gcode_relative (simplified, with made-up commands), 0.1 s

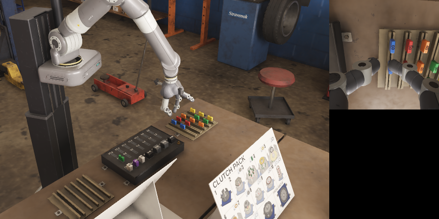R 557 78 115, 4 9 -99, 45 89 10, 12, tips 0 -19 176, 30 124 157, 0 17 178, -30 124 157. Base. Camera 878 -1318 983, -21 83 -52, 97 26 2

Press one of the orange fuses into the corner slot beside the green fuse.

G91 G1 X7.8 Y22.0 Z-0.5 A0.0 B0.0 C0.0 S13.0
